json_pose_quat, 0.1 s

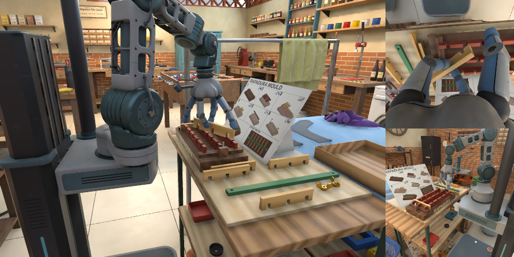R 362 31 945, 8 0 -100, 72 69 5, 5, tips 0 -11 157, 100 0 155, 0 13 157, -100 0 155. Base. Camera 123 -736 1187, 22 92 -31, 97 -23 -1
{"arm": {"position": [0.362, 0.031, 0.945], "rotation": [0.036, 0.393, 0.919, 0.013], "gripper": 0.005, "thumb": [0.000, -0.011, 0.157], "index": [0.100, 0.000, 0.155], "middle": [0.000, 0.013, 0.157], "ring": [-0.100, 0.000, 0.155]}, "base": [0.000, 0.000, 0.000]}

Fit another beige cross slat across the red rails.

{"arm": {"position": [0.368, 0.085, 0.942], "rotation": [0.048, 0.294, 0.954, 0.017], "gripper": 0.000, "thumb": [0.000, 0.004, 0.148], "index": [0.098, 0.000, 0.155], "middle": [0.000, -0.009, 0.144], "ring": [-0.099, 0.000, 0.156]}}
